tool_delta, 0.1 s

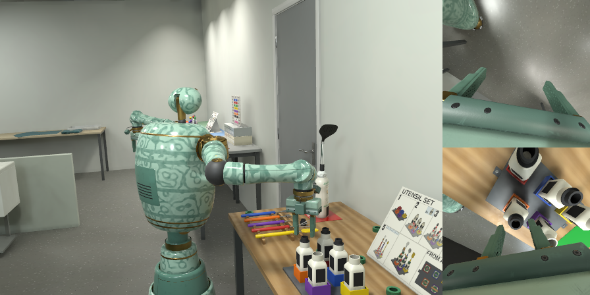R 261 523 1308, 1 100 0, 86 -1 -50, 45. L -530 405 2457, 0 100 0, -65 0 76, 110. Base. Camera 1502, -1 16 99, 100 5 0

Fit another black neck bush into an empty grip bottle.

R500499467500500500500 L500500500 B500500500
